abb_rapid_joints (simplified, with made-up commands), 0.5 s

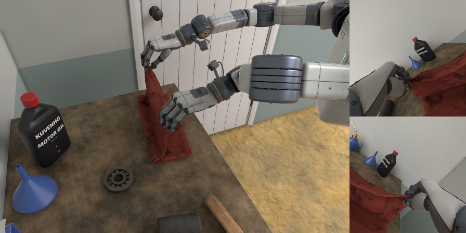R joints 72 29 -75 76 -131 28 -153, 644 -21 147, 42 27 -87, 74 46 50, 0, tips 16 44 125, 22 59 126, 3 55 126, -13 48 122, -28 50 109. L joints 109 34 -131 120 32 -97 131, 501 210 135, 41 30 -86, -70 -50 -51, 3, tips 16 -47 122, 21 -66 125, 4 -65 124, -13 -62 121, -28 -64 109. Torso joints 614. Camera 346 736 661, 20 -71 -67, -96 -27 0
T_ROB_R: MoveAbsJ [71.7,29.4,-75.0,76.0,-131.4,27.5,-152.8], v10, fine, tool0;
T_ROB_R: g_MoveTo 0.0;
T_ROB_R: Set_thumb [15.8,44.0,125.2];
T_ROB_R: Set_index [21.9,58.8,126.1];
T_ROB_R: Set_middle [2.9,54.9,126.0];
T_ROB_R: Set_ring [-12.5,47.7,121.9];
T_ROB_R: Set_little [-27.7,50.2,109.1];
T_ROB_L: MoveAbsJ [108.6,33.6,-131.5,119.9,32.3,-97.2,131.5], v10, fine, tool0;
T_ROB_L: g_MoveTo 2.9;
T_ROB_L: Set_thumb [15.5,-47.4,121.9];
T_ROB_L: Set_index [21.1,-65.6,124.8];
T_ROB_L: Set_middle [3.7,-65.0,124.3];
T_ROB_L: Set_ring [-12.7,-61.7,121.4];
T_ROB_L: Set_little [-28.0,-64.3,109.3];
Set_torso [614.2];

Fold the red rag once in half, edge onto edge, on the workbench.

T_ROB_R: MoveAbsJ [78.6,17.3,-82.0,54.9,-115.7,21.3,-164.4], v200, fine, tool0;
T_ROB_R: Set_thumb [17.9,72.0,112.4];
T_ROB_R: Set_index [20.2,41.7,119.2];
T_ROB_R: Set_middle [4.2,45.7,121.6];
T_ROB_R: Set_ring [-12.5,47.6,121.9];
T_ROB_R: Set_little [-27.6,50.1,109.1];
T_ROB_L: MoveAbsJ [106.0,41.4,-124.0,111.0,27.5,-88.5,117.4], v150, fine, tool0;
T_ROB_L: g_MoveTo 0.0;
T_ROB_L: Set_thumb [18.2,-65.2,112.9];
T_ROB_L: Set_index [20.6,-53.5,120.9];
T_ROB_L: Set_middle [4.0,-60.2,122.5];
T_ROB_L: Set_little [-27.9,-64.3,109.3];
Set_torso [615.3];
